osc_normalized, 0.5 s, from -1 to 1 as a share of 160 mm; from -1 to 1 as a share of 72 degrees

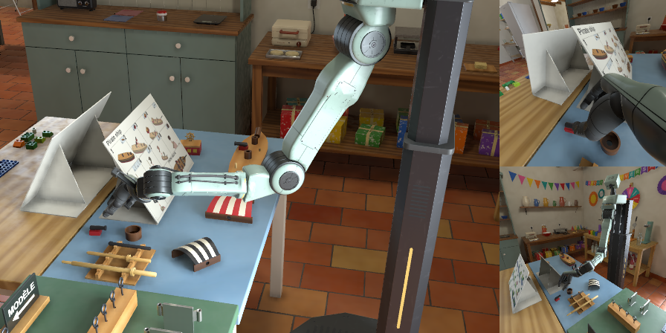R 726 225 97, 66 16 -73, 27 -96 3, 19, tips 19 29 148, 20 83 150, 8 53 90, -13 48 79. Base. Camera -81 1478 963, 26 -85 -45, -95 -30 1

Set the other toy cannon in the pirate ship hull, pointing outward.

[0.096, -0.032, -0.213, 0.025, -0.022, -0.010, 0.66, 0.000, 0.000, 0.000, 0.000, 0.000, 0.000, 0.000, 0.000, 0.000, 0.000, 0.000, 0.000, 0.000, 0.000, 0.000]
